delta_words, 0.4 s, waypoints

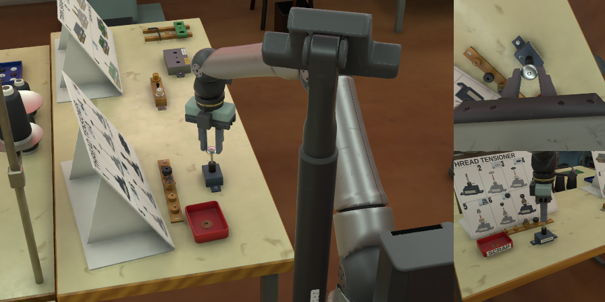R -54 1042 1504, 0 100 0, 93 0 -37, 29. Camera 1143, -1 57 82, 100 2 0

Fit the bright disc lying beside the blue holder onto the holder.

R right 1 down 30 close 29
